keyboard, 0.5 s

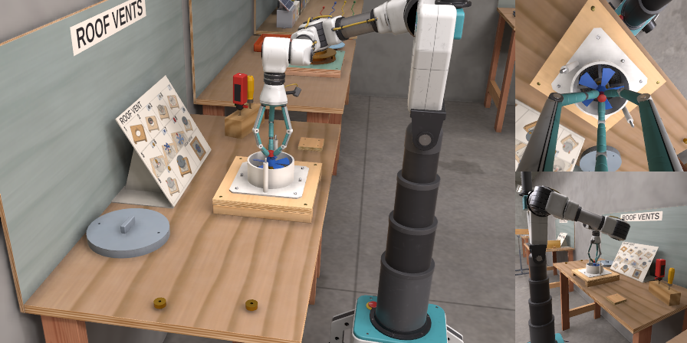R 41 710 1607, -3 100 -8, 3 -8 -100, 12, tips 0 -11 199, 11 7 199, -12 8 199. Base. Camera 850, 0 43 90, 100 0 0

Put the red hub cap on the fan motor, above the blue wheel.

> f7 s1 x12
